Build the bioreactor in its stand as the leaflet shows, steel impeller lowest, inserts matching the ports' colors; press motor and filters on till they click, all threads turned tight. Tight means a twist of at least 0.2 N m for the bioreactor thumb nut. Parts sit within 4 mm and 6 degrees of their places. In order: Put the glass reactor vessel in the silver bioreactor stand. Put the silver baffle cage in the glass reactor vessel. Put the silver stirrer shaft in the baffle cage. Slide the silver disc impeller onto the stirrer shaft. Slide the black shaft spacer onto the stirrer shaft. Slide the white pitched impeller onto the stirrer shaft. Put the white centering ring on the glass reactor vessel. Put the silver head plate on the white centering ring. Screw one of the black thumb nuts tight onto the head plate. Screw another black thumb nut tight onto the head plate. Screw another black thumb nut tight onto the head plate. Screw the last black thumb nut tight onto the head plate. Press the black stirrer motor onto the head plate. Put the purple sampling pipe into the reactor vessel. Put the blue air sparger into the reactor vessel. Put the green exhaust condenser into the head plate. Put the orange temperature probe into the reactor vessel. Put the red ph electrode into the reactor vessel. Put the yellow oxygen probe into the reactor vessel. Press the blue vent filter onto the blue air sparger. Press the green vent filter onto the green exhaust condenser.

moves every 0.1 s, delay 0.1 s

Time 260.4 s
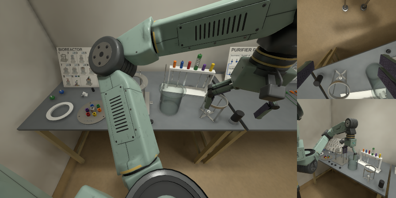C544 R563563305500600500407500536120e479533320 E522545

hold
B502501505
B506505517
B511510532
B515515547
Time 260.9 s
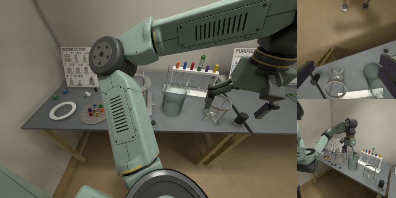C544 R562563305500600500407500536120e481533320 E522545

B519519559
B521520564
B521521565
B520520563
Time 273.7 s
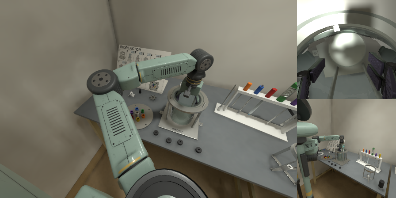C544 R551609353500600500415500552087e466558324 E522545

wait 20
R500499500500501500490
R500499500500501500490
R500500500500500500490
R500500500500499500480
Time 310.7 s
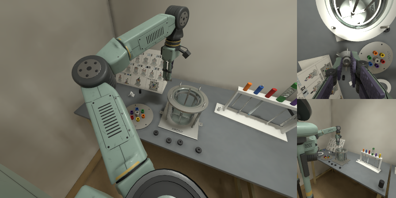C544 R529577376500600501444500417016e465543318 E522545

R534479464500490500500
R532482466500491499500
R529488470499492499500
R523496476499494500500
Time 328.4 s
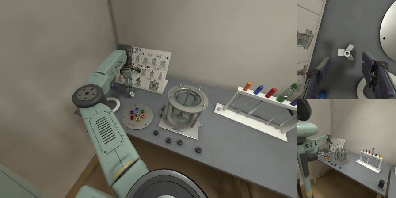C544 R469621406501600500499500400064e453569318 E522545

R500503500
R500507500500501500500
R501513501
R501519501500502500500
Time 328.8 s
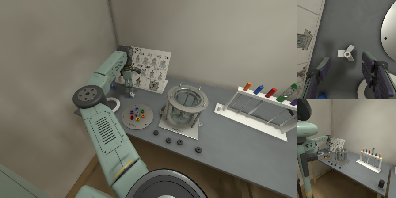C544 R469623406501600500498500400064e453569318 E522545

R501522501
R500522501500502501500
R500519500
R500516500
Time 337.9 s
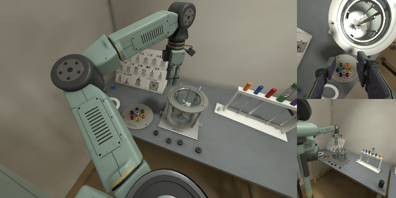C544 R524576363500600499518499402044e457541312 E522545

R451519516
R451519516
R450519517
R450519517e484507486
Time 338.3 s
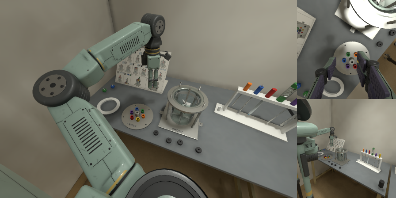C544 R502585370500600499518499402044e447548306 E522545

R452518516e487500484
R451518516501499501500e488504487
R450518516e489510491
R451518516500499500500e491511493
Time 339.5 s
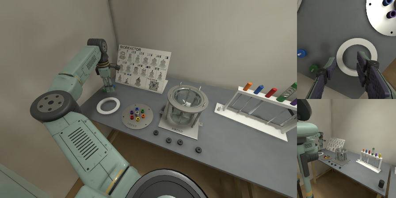C544 R438610391501600499521499402044e438561301 E522545

R477524508
R490518505
R497510502
R500504501
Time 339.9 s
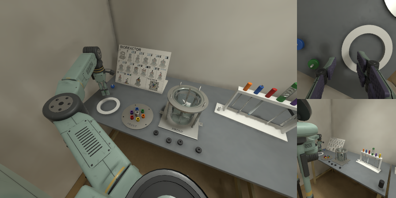C544 R429620394501600499521499402044e440567305 E522545

hold
hold
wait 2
R500503500
R500507500
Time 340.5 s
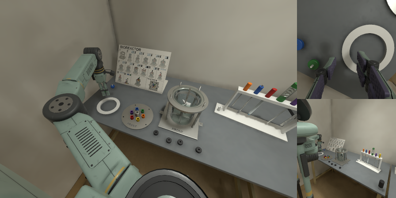C544 R429620394500600500521500402044e439567305 E522545

R500514500
R501519500
R501522500
R500522500501500501500
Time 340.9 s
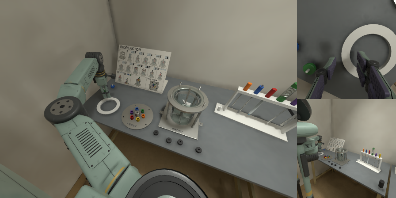C544 R429627394501600500521499402044e439570304 E522545

R500520500
R500516500
R500512500
R500508500
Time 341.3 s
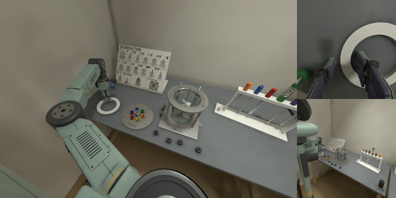C544 R429635394500600500521500402044e438574303 E522545

R500504500
hold
R500500500500500500460
R500500500500500500460
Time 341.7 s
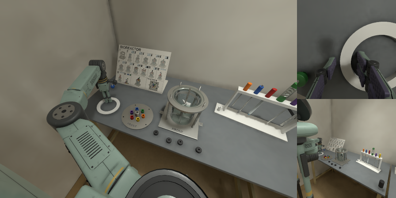C544 R429636394500600500521501402044e438575303 E522545

R500500500500500500460
R500500500500500500462
hold
hold
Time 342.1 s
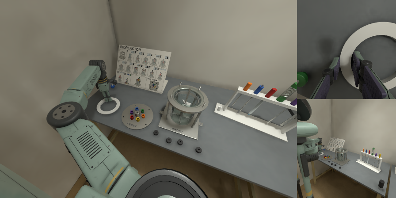C544 R429636394500600500521501402026e438575303 E522545

hold
hold
hold
hold
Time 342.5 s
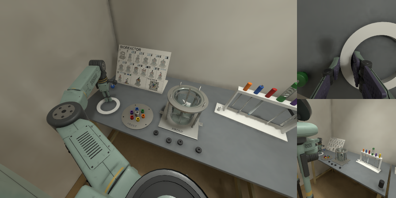C544 R429636394499600501521501402025e438575303 E522545

R500494500
R501488500
R505479500500497500500
R511471500499495500500
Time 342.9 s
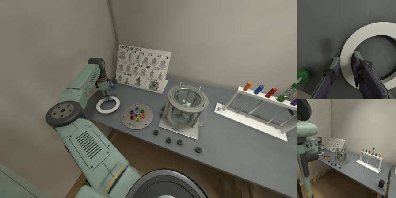C544 R430633394500600501521501402025e438574303 E522545

R523466501499493499500
R534465502500491499500
R540468501500490500500
R543469501499490500500
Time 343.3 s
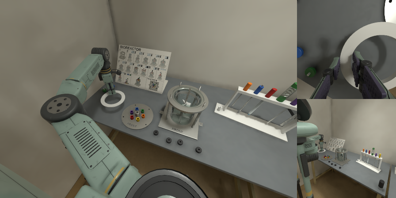C544 R441619394500600501533501406025e439567304 E522545

R545470501499490500500
R546471501500490500500
R546472500500490499500
R547471498499490499500
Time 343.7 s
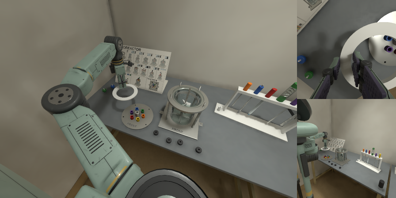C544 R458607395499600501545501411025e443560306 E522545

R546472495499490500500
R544473492500490500500
R545472489500490499500
R543472487499491499500
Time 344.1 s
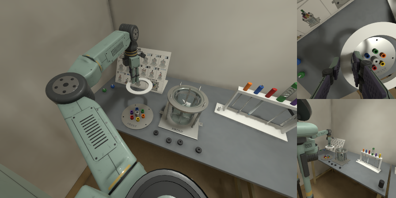C544 R481593392499600501561501420025e448552309 E522545

R543473484499491500500
R542473481500490500500
R541473478500490499500
R540473477499491499500
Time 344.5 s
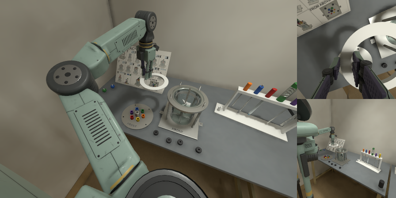C544 R500582385499600501572501430025e453544310 E522545

R539474476499491500500
R539474474500491500500
R539476472500491499500
R540479472499491499500
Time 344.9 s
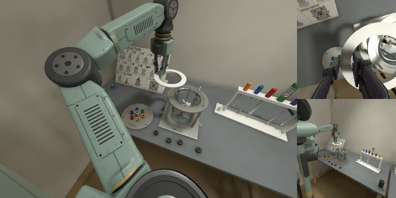C544 R517570374499600501581501441025e458536310 E522545

R537487474499491500500e513493505
R534495477499492500500e510505511
R526506483499494499500e505509510
R517515488499495499500
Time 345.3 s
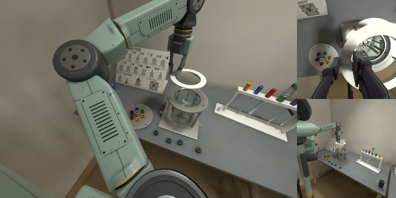C544 R533566363499600500587501452025e464533311 E522545

R509516493500496499500
R503513496
R500507499500499500500
hold
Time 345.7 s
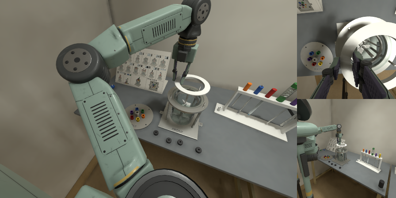C544 R536572360500600500590500456025e463535313 E522545

hold
hold
R500504500
R500509500
R500518500
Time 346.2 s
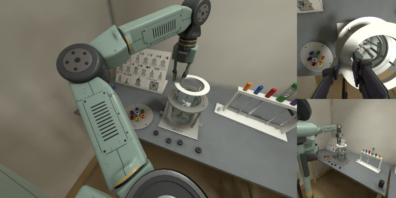C544 R536573360499600500590501456025e463535313 E522545

R500525500
R500526500499500499500
R500523500
R500517500
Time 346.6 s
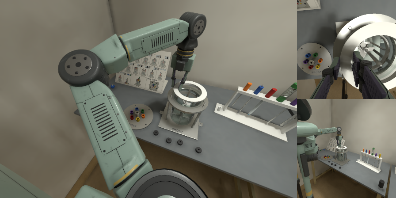C544 R536583360500600500590500456025e461540314 E522545

R500512500
R500507500
R500505500
R500503500
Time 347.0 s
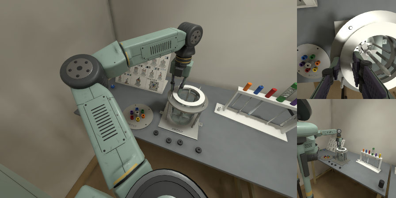C544 R537589360500600499590500456025e460542315 E522545

hold
hold
R500500499500500500515
hold
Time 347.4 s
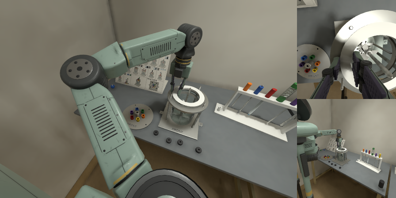C544 R536590360500600500590500456025e460542315 E522545

R500500500
hold
hold
hold
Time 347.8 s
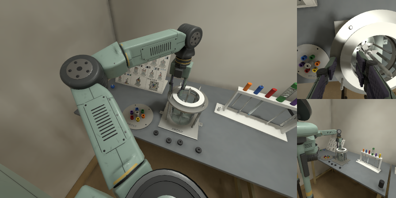C544 R536590360500600500590500456040e460542315 E522545

R500499500
R500494500
R500488500
R499481501
R496477503500500500540
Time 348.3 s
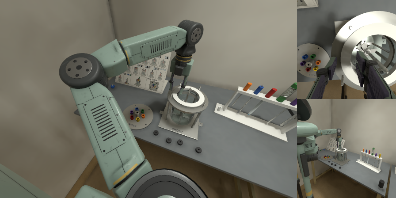C544 R536586360500600500590500456040e460541314 E522545

R487483508500499500540
R478493513500499500540
R468505519500499500540
R461514522500499500540
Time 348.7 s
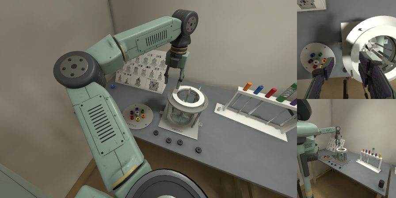C544 R529580365500600500590500457056e459539313 E522545

R457520520500498500540
R455523514501498500540
R454524503501498501540
R455524493500499501534
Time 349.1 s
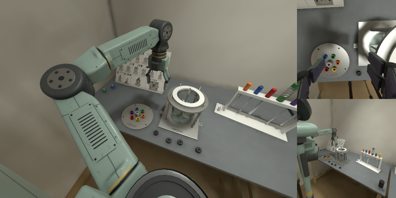C544 R510589372500600500591500459091e451545308 E522545

R457524483500499500500
R460525476500498500500
R465529475500498500500
R470534479
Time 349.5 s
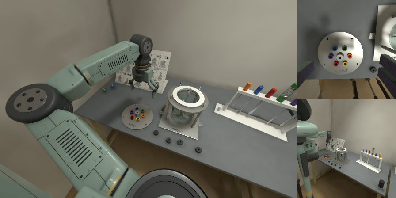C544 R492600364500600500592500462120e437552296 E522545

R480536486500499500500
R488535491
R495527495500499500500
R498516498
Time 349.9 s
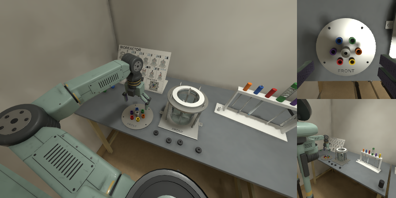C544 R484616358500600500593500463120e429560286 E522545

R500508500
R500502500
hold
hold
R500503500
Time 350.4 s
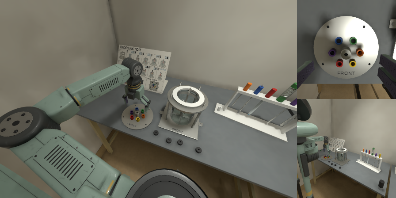C544 R484619358500600500593500463120e429562286 E522545

R500509500
R499516501500499500500
R499522501
R500525500e499515502
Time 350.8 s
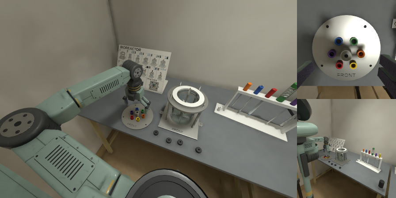C544 R484622358500600500593500464120e428563286 E522545

R500526500e499516502
R500523500500500500500e499512501
R500520499e501510503
R500514500
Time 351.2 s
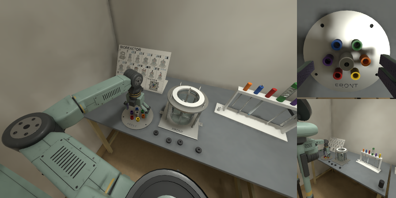C544 R484633358500600500593500464120e428569287 E522545

R500509500500500500500
R500505500
hold
hold
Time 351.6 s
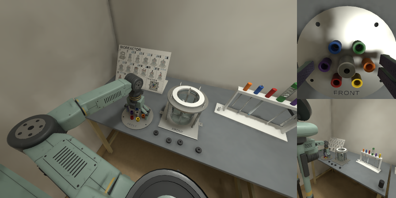C544 R484638358500600500593500464120e428572287 E522545

R500499500500500500460
R500500500500500500460
R500500500500500500460
R500500500500500500460
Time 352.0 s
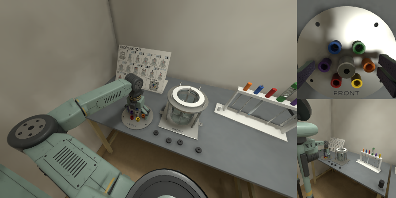C544 R484638358500600500593500464114e428572287 E522545

R500500500500500500460
R500500500500500500460
R500500500500500500490
R500500500500500500490
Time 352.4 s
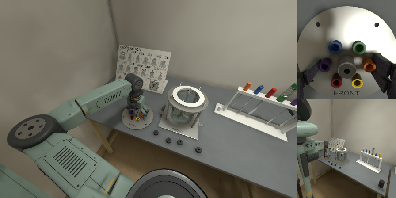C544 R484638358500600500593500464099e428572287 E522545

R500500500500500500490
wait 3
R500498500
R500495500
R501490500
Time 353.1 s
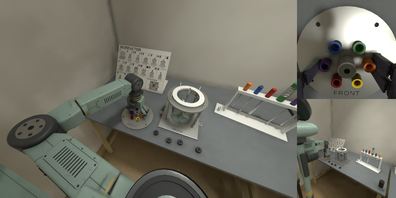C544 R484638358500600500593500464099e428571287 E522545

R501483500
R501475501
R502470502
R504462503
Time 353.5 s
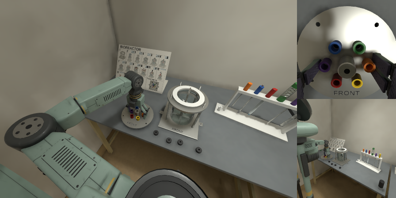C544 R484633358500600500593500464099e428569287 E522545

R505457504
R507456505
R508455507
R510451508
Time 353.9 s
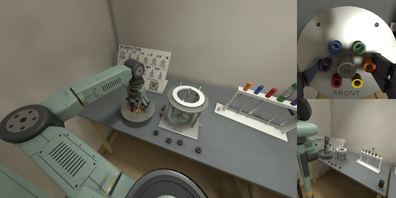C544 R486619359500600500593500464099e430562289 E522545

R512449507
R513449506
R513452504
R514456502
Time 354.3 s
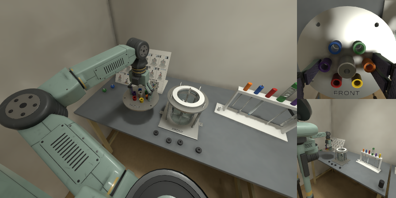C544 R490601362500600500593500464099e435552293 E522545

R516461500
R521463497
R525465494
R527469493
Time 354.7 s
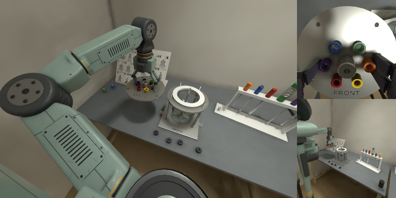C544 R498584363500600500593500464099e441543296 E522545

R528474492
R530479491
R533482491
R538485491
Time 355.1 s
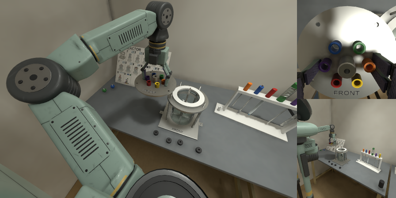C544 R511574360499600500593500464099e448537300 E522545

R541488492
R543491491e523499520
R541492492e522509525
R538494493
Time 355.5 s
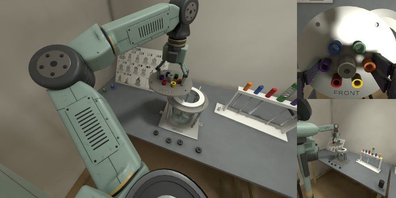C544 R528571357499600500594501465099e457534307 E522545

R532495494
R527496494
R524496495
R518497496
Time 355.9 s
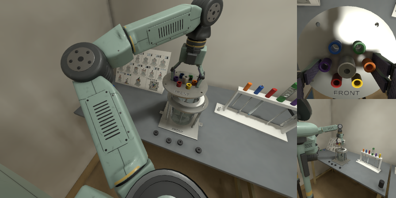C544 R543572354499600500593501464099e466535314 E522545

R514497497
R508497498
R504497498
hold
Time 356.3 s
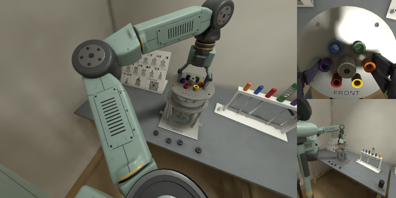C544 R550573353500600500593500464099e470534316 E522545

R500495499
hold
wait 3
R499493499
R499492498
